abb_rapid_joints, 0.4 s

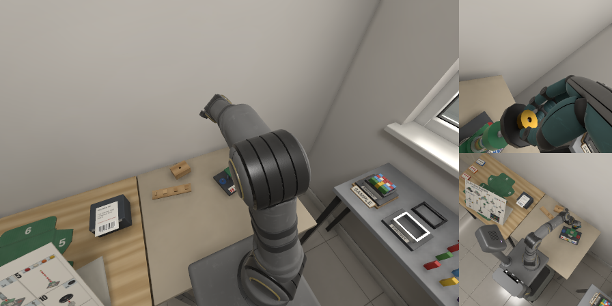R joints -33 10 -39 108 -35 48 81, 484 -112 263, 4 0 -100, 42 -91 1, 16, tips 10 24 104, 20 53 106, 3 52 105. Torso joints 578. Base. Camera 11 127 749, 62 -27 -74, -40 -92 0
MoveAbsJ [-33.0,9.9,-39.5,108.1,-34.6,48.0,80.8], vmax, fine, tool0;
g_MoveTo 15.7;
Set_thumb [9.7,24.5,104.2];
Set_index [20.2,53.5,105.8];
Set_middle [3.4,52.1,104.8];
Set_torso [578.3];
Set_base [0.0,0.0,0.0];

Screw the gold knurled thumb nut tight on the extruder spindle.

MoveAbsJ [-28.3,33.9,-41.6,80.2,-15.5,83.7,109.4], vmax, fine, tool0;
g_MoveTo 1.1;
Set_thumb [20.0,47.7,95.9];
Set_index [17.2,36.0,99.0];
Set_middle [4.2,45.0,101.5];
Set_base [0.2,0.0,0.0];
